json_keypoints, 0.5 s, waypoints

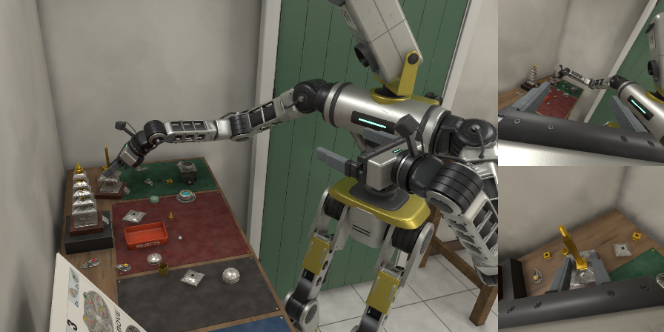R 441 -699 86, 47 -57 -67, -76 -65 2, 34. L 420 88 441, -25 -97 -7, -96 24 12, 110. Base. Camera 1077 398 750, -69 -56 -46, -65 75 6
{"right": {"points": [383.8, -631.2, 166.6, 461.2, -681.6, 85.3, 420.0, -717.0, 86.2]}, "left": {"points": [449.3, 204.2, 449.6, 357.0, 103.6, 449.0, 482.4, 72.8, 433.5]}, "base": [0.0, 0.0, 0.000]}

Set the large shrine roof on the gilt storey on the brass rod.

{"right": {"points": [355.8, -600.0, 192.7, 447.6, -634.7, 111.3, 385.5, -694.6, 112.6]}}
